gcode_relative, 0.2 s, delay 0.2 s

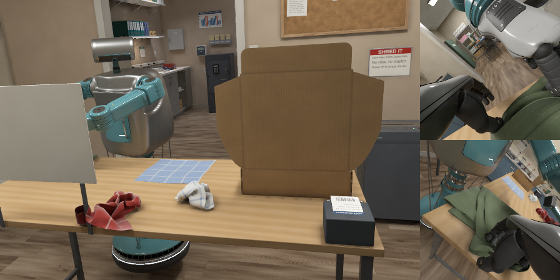R 477 -198 39, 4 -11 -99, -34 93 -12, 40, tips 15 19 124, 21 75 125, 4 75 125. L 593 -145 39, 6 -11 -99, -52 84 -12, 41, tips 15 -18 125, 21 -74 125, 4 -74 126. Base. Camera 1323 1465 536, -78 -57 -27, -57 82 -7

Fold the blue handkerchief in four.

T1 G91 G1 X0.0 Y0.0 Z0.0 A0.0 B0.0 C0.0 S40.5
T2 G91 G1 X0.4 Y-0.5 Z-0.1 A0.0 B0.0 C0.0 S39.6
